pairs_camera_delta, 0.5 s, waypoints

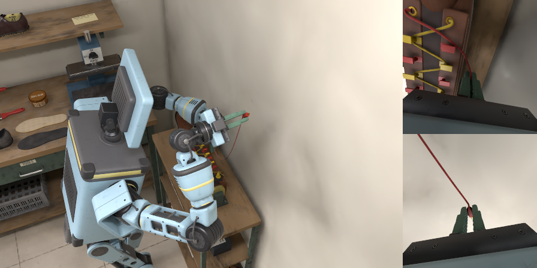R 129 -54 1213, 90 -35 26, -38 -93 4, 12. L 58 78 1978, 0 69 72, 93 -27 26, 2. Base. Camera 1617, 0 -69 -73

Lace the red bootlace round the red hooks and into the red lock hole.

R: position x=+7 y=-37 z=-62 rotation rx=+3.3 ry=+3.5 rz=-7.0 grip=-12 | L: position x=-36 y=-33 z=-54 rotation rx=-0.1 ry=+0.2 rz=+0.0 grip=-2 | base forward=+1 left=-1 turn_left=+0.0
